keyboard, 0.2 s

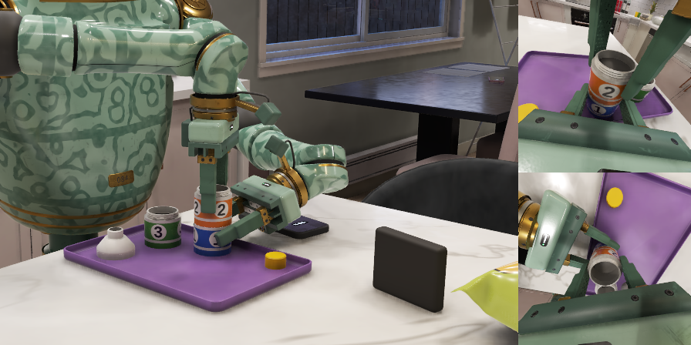R -59 338 1203, 0 100 -1, -20 -1 -98, 54. L -60 387 1203, -79 34 -51, -54 1 84, 53. Camera 421, 0 24 97, 100 -2 0

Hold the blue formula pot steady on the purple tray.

R> e16 x13 L> x13
